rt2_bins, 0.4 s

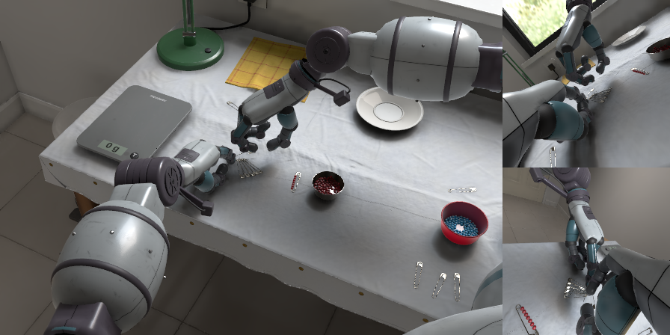R 637 -579 31, 4 7 -100, 81 59 8, 6, tips 24 39 133, 26 77 135, 8 55 93. L 702 -467 -9, 2 -26 -97, -10 96 -26, 0, tips 44 -95 117, 42 -134 150, 8 -50 80. Camera 283 187 877, 30 -61 -73, -89 -45 1

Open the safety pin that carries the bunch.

0 125 137 126 129 123 182 241 128 128 128 128 128 128 128 128 128 128 128 128 128 128 128 255 128 128 128 127 128 128 128 128 128
